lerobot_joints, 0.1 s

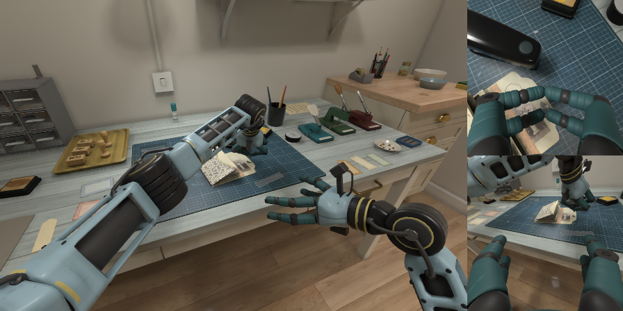R joints 34 12 -28 110 -119 67 -106, 510 61 89, 34 87 -34, 91 -40 -10, 112, tips 19 -66 131, 19 66 131, -19 66 131, -19 -66 131. L joints 84 15 -60 39 -133 79 -55, 736 240 36, 46 13 -88, 27 -96 0, 0, tips 19 6 108, 19 -7 109, -19 -8 109, -19 9 109. Torso joints 455. Camera 136 37 426, 77 34 -54, 41 -91 0
{"right_j1.pos": 33.5, "right_j2.pos": 12.5, "right_j3.pos": -27.6, "right_j4.pos": 110.5, "right_j5.pos": -119.0, "right_j6.pos": 66.5, "right_j7.pos": -105.5, "right_grip.pos": 100, "right_thumb_x.pos": 18.6, "right_thumb_y.pos": -65.9, "right_thumb_z.pos": 131.1, "right_index_x.pos": 18.6, "right_index_y.pos": 65.7, "right_index_z.pos": 131.2, "right_middle_x.pos": -18.6, "right_middle_y.pos": 66.1, "right_middle_z.pos": 131.4, "right_ring_x.pos": -18.6, "right_ring_y.pos": -65.8, "right_ring_z.pos": 131.2, "left_j1.pos": 83.6, "left_j2.pos": 15.4, "left_j3.pos": -59.6, "left_j4.pos": 39.4, "left_j5.pos": -133.0, "left_j6.pos": 78.7, "left_j7.pos": -55.2, "left_grip.pos": 0, "left_thumb_x.pos": 18.6, "left_thumb_y.pos": 6.1, "left_thumb_z.pos": 108.4, "left_index_x.pos": 18.6, "left_index_y.pos": -7.1, "left_index_z.pos": 108.6, "left_middle_x.pos": -18.6, "left_middle_y.pos": -8.2, "left_middle_z.pos": 108.7, "left_ring_x.pos": -18.6, "left_ring_y.pos": 8.6, "left_ring_z.pos": 109.1, "t1.pos": 455.0}

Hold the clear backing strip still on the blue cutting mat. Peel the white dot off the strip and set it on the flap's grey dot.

{"right_j1.pos": 33.5, "right_j2.pos": 12.4, "right_j3.pos": -27.6, "right_j4.pos": 110.5, "right_j5.pos": -119.0, "right_j6.pos": 66.5, "right_j7.pos": -105.5, "right_grip.pos": 100, "right_thumb_x.pos": 18.6, "right_thumb_y.pos": -65.8, "right_thumb_z.pos": 131.2, "right_index_x.pos": 18.6, "right_index_y.pos": 65.7, "right_index_z.pos": 131.2, "right_middle_x.pos": -18.6, "right_middle_y.pos": 66.0, "right_middle_z.pos": 131.5, "right_ring_x.pos": -18.6, "right_ring_y.pos": -65.7, "right_ring_z.pos": 131.2, "left_j1.pos": 82.6, "left_j2.pos": 16.7, "left_j3.pos": -59.7, "left_j4.pos": 43.0, "left_j5.pos": -133.1, "left_j6.pos": 79.9, "left_j7.pos": -53.4, "left_grip.pos": 0, "left_thumb_x.pos": 18.6, "left_thumb_y.pos": 4.7, "left_thumb_z.pos": 107.5, "left_index_x.pos": 18.6, "left_index_y.pos": -5.5, "left_index_z.pos": 107.1, "left_middle_x.pos": -18.6, "left_middle_y.pos": -6.5, "left_middle_z.pos": 107.4, "left_ring_x.pos": -18.6, "left_ring_y.pos": 5.9, "left_ring_z.pos": 106.8, "t1.pos": 455.0}
